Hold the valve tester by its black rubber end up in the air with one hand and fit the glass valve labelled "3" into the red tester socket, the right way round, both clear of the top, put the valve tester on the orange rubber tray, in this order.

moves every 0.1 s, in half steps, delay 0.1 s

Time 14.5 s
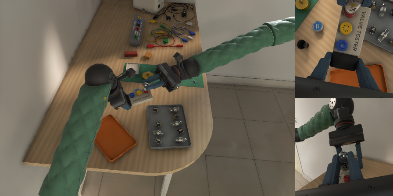C549 R502642391416494446448481583018e666603440 L485661387531589533534522409049e455644247

R504502499
hold
R506500500
R504500500e483494496
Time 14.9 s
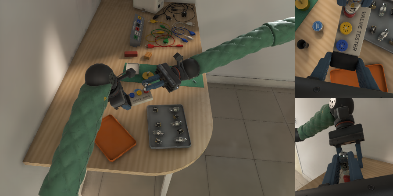C549 R502642391416494446448481583018e667603441 L485661387531589533534522408049e455644247

R503500503
R503500501
hold
hold
hold
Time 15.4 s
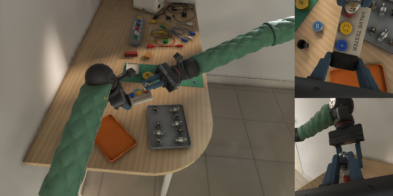C549 R502642392416494446448481583018e666602440 L485661387531589533534522409049e455644247

R504500499
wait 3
R503500501500500500540
R503500501500500500540
R504500499499500498540
R504496499500500500540
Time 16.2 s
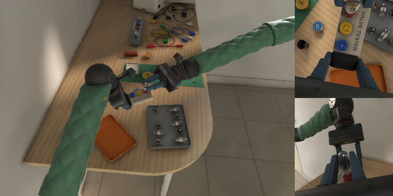C549 R502643392416494446448482583034e666602440 L485660387532589533534522409049e455644247

R504496499500500500540
R504496499500500500524
hold
hold
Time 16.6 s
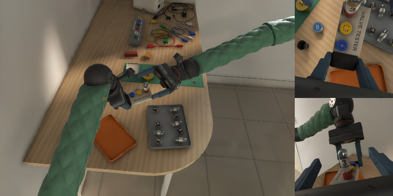C549 R502643392416494446448482583099e666602440 L485660387532588533534522409049e455644247

R502500499501500497500
R502502499504502494500
R500508500510504487500
R500518500515504477500
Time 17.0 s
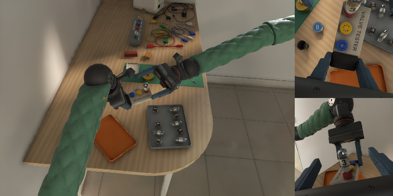C549 R502643392416497447448482583099e666600440 L485660387532589533534522409049e455644247

R501518502516504474500
R501514502513506478500
R501510502506506483500
R503504501495504487500
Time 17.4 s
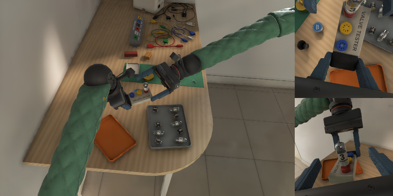C549 R501647392415516450448482583099e663586434 L485660387532588534534522409049e455644247

R503498501471506481500e470472480
R502498499442514467500
R501494497425518457500e461456468
R503496497417518454500
